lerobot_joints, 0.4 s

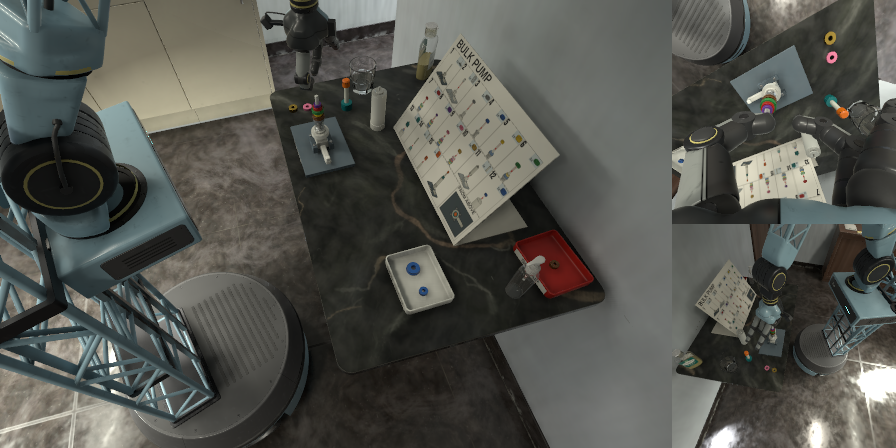R joints 3 27 27 121 -19 35 -7, 579 182 955, 1 2 -100, 72 69 2, 20, tips 0 -23 158, 30 125 157, 0 20 160, -30 125 157. Torso joints 512. Camera 202 -561 1551, 27 48 -83, 84 -54 -4
{"j1.pos": 3.4, "j2.pos": 27.1, "j3.pos": 26.6, "j4.pos": 120.7, "j5.pos": -19.3, "j6.pos": 35.3, "j7.pos": -7.3, "grip.pos": 13, "thumb_x.pos": 0.0, "thumb_y.pos": -23.1, "thumb_z.pos": 158.2, "index_x.pos": 30.3, "index_y.pos": 124.7, "index_z.pos": 157.0, "middle_x.pos": 0.0, "middle_y.pos": 20.5, "middle_z.pos": 160.0, "ring_x.pos": -30.3, "ring_y.pos": 124.8, "ring_z.pos": 156.9, "t1.pos": 511.6}

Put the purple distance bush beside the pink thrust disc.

{"j1.pos": 4.9, "j2.pos": 27.0, "j3.pos": 25.4, "j4.pos": 122.7, "j5.pos": -20.3, "j6.pos": 34.3, "j7.pos": -8.6, "grip.pos": 13, "thumb_x.pos": 0.0, "thumb_y.pos": -23.1, "thumb_z.pos": 157.7, "index_x.pos": 30.3, "index_y.pos": 124.7, "index_z.pos": 157.2, "middle_x.pos": 0.0, "middle_y.pos": 20.8, "middle_z.pos": 160.1, "ring_x.pos": -30.3, "ring_y.pos": 124.8, "ring_z.pos": 157.2, "t1.pos": 511.7}
